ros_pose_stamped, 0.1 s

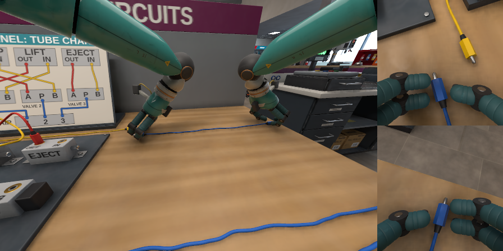R 641 -312 862, 19 -57 -80, -86 -49 14, 20, tips 0 -19 129, 12 18 131, -12 18 130. L 552 158 860, -3 58 -81, 98 -15 -14, 20, tips 0 19 130, 12 -18 131, -12 -18 131. Base. Head 0 26. Camera 200 0 1058, 90 0 -43, 0 -100 0
right_pose: {position: {x: 0.6411, y: -0.3117, z: 0.8621}, orientation: {x: 0.830, y: -0.459, z: 0.234, w: 0.213}}
right_gripper: {position: 0.0201}
right_thumb: {thumb_x: 0.0000, thumb_y: -0.0190, thumb_z: 0.1293}
right_index: {index_x: 0.0115, index_y: 0.0181, index_z: 0.1305}
right_middle: {middle_x: -0.0115, middle_y: 0.0182, middle_z: 0.1303}
left_pose: {position: {x: 0.5516, y: 0.1582, z: 0.8605}, orientation: {x: -0.736, y: -0.603, z: -0.184, w: 0.246}}
left_gripper: {position: 0.0200}
left_thumb: {thumb_x: 0.0000, thumb_y: 0.0192, thumb_z: 0.1295}
left_index: {index_x: 0.0115, index_y: -0.0176, index_z: 0.1308}
left_middle: {middle_x: -0.0115, middle_y: -0.0182, middle_z: 0.1305}
base: {forward: 0.0000, left: 0.0000, turn_left: 0.000}
head: {pan: 0.001, tilt: 0.449}

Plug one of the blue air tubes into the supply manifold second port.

right_pose: {position: {x: 0.6412, y: -0.3119, z: 0.8557}, orientation: {x: 0.830, y: -0.459, z: 0.234, w: 0.213}}
right_gripper: {position: 0.0200}
right_thumb: {thumb_x: 0.0000, thumb_y: -0.0195, thumb_z: 0.1293}
right_index: {index_x: 0.0115, index_y: 0.0188, index_z: 0.1304}
right_middle: {middle_x: -0.0115, middle_y: 0.0186, middle_z: 0.1303}
left_pose: {position: {x: 0.5516, y: 0.1582, z: 0.8541}, orientation: {x: -0.736, y: -0.603, z: -0.184, w: 0.246}}
left_gripper: {position: 0.0201}
left_thumb: {thumb_x: 0.0000, thumb_y: 0.0196, thumb_z: 0.1294}
left_index: {index_x: 0.0115, index_y: -0.0179, index_z: 0.1309}
left_middle: {middle_x: -0.0115, middle_y: -0.0182, middle_z: 0.1307}
base: {forward: -0.0002, left: 0.0002, turn_left: 0.000}
